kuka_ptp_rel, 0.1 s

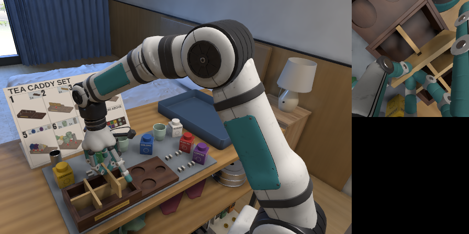R joints -2 28 95 1 68 -71, 571 25 105, -20 1 -98, 30 95 -5, 4, tips 0 -9 144, 98 -32 141, 6 8 144, -6 9 144, -89 -29 145. Torso joints 605. Camera 89 378 651, 48 -72 -51, -80 -59 8

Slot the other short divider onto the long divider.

PTP_REL {A1 0.00, A2 -0.28, A3 0.76, A4 0.03, A5 -0.87, A6 -0.04}
GRIP(9.3)
